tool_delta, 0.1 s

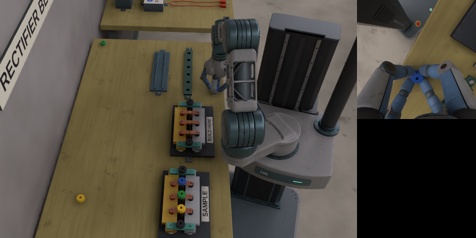R 166 1101 1158, 0 100 0, -96 0 30, 21, tips 0 -18 157, 20 0 157, 0 22 157, -20 0 158. Base. Camera 1122, 1 75 67, 100 -1 0

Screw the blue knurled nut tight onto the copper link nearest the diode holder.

R506502484499499495484t500510494i485500492m500486493r516500491 B500500500
